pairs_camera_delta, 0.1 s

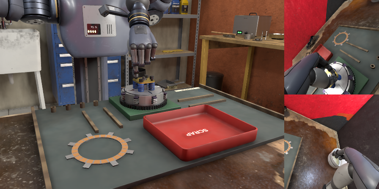R -341 -190 470, -2 95 31, 1 31 -95, 96, tips 15 -12 123, 21 106 124, 4 106 125, -13 107 122, -28 104 102. L -18 -62 694, -2 95 31, -14 -31 94, 0, tips 16 -37 125, 16 -56 126, 7 -45 63, -10 -43 56, -22 -42 51. Camera 268, 2 -95 -31

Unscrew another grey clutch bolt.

R: position x=+0 y=+0 z=+0 | L: position x=+0 y=-1 z=-1 rotation rx=+0.2 ry=-5.1 rz=-1.7 thumb thumb_x=+1 thumb_y=-16 thumb_z=-6 index index_x=+2 index_y=+13 index_z=-5 middle middle_x=+0 middle_y=+0 middle_z=+0 ring ring_x=+0 ring_y=-1 ring_z=+0 little little_x=+0 little_y=+0 little_z=+0
